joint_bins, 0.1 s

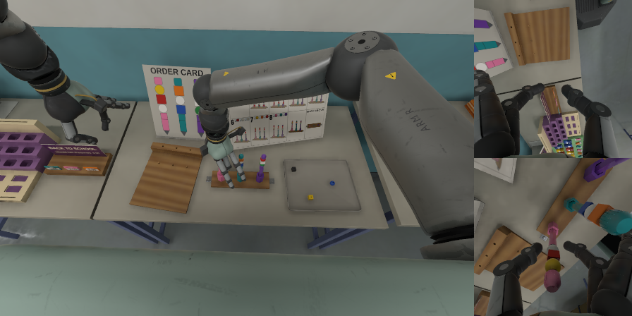R joints 91 -5 -114 80 -67 5 -44, 482 75 135, -2 0 -100, -77 -63 1, 34, tips 0 -27 145, 23 102 129, 0 25 146, -23 100 132. L joints 132 65 -127 117 -84 15 120, 446 377 334, 0 -1 -100, -95 30 0, 27, tips 0 23 144, 23 -100 131, 0 -22 146, -23 -102 129. Torso joints 849. Base. Head 2 59. Camera 124 6 761, 52 2 -86, 4 -100 0

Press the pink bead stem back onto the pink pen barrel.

128 128 128 128 128 128 128 69 128 128 128 128 128 128 128 128 128 128 128 128 128 128 128 128 128 128 128 55 128 128 128 128 128 128 128 128 128 128 128 128 128 128 128 128 128 128
